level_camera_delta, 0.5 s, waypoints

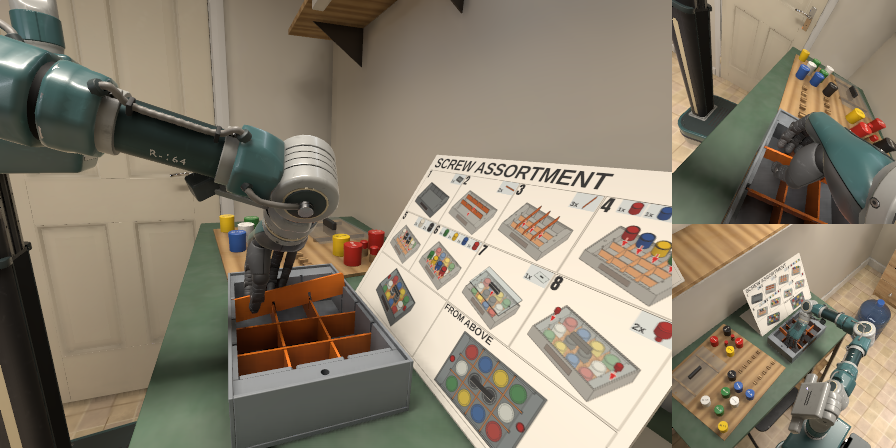R -114 224 433, -19 98 -3, -30 -3 95, 22, tips 15 28 124, 21 66 125, 4 65 125, -12 70 121, -27 68 110. Base. Camera 1162, 1 25 97, 100 -3 0

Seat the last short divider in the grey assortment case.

R502465500494493492501t500500500i500500500m500500501r499496501l500499500 B500500500
